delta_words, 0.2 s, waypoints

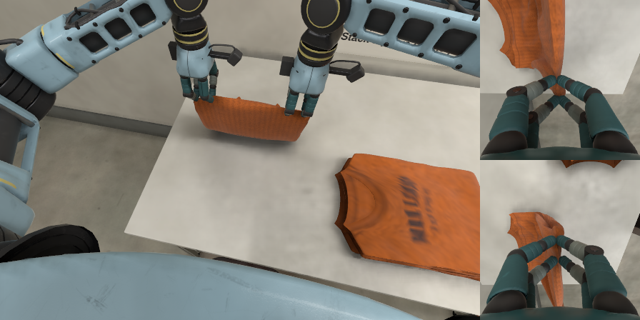R 127 374 341, 0 100 0, -21 0 -98, 0, tips 18 -13 130, 19 2 130, -19 5 131, -19 -12 130. L -87 373 385, -1 100 0, -21 0 -98, 0, tips 19 2 130, 19 -12 130, -19 -7 132, -19 4 132. Base. Head 12 60. Camera 1395, 0 87 49, 100 0 0

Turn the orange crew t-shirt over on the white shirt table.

R up 8t500511496i500482490m500482490r500519491 L up 8t500488494i500519491m500523487r500478487 E500500
